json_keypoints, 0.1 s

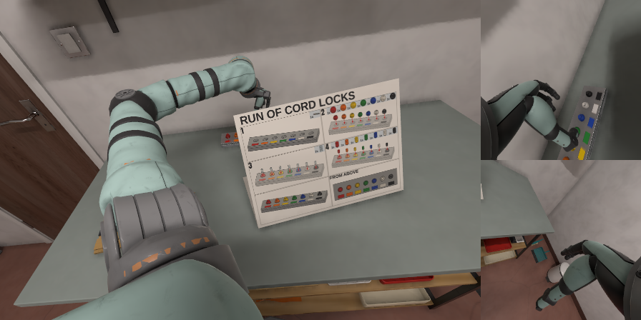R 428 -185 278, -1 0 -100, 100 0 -1, 81, tips 13 -10 103, 18 89 104, 3 90 105. L 435 636 128, 0 0 -100, -84 -55 0, 42, tips 12 -2 98, 13 -77 99, 6 -37 62. Base. Head 62 39. Camera 106 77 517, 26 68 -68, 88 -46 -13
{"right": {"points": [429.5, -184.4, 398.0, 378.2, -184.9, 278.4, 478.7, -185.0, 277.5], "thumb": [12.6, -10.4, 103.3], "index": [17.8, 89.0, 104.3], "middle": [3.4, 89.6, 105.3]}, "left": {"points": [434.5, 635.5, 248.2, 408.6, 619.1, 128.1, 460.5, 653.1, 128.3], "thumb": [12.3, -2.2, 98.4], "index": [13.2, -77.2, 99.3], "middle": [5.5, -36.5, 61.9]}, "base": [0.0, 0.0, 0.000], "head": [1.091, 0.688]}

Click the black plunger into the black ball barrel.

{"right": {"points": [429.5, -184.4, 397.9, 378.1, -184.8, 278.4, 478.7, -184.9, 277.5], "thumb": [12.6, -10.3, 103.3]}, "left": {"points": [427.4, 624.8, 265.2, 400.8, 607.6, 145.2, 453.2, 641.9, 145.1], "thumb": [11.9, -1.2, 98.3], "index": [12.2, -77.2, 99.3], "middle": [4.8, -36.2, 61.7]}, "base": [0.0, 0.2, 0.000], "head": [1.089, 0.687]}
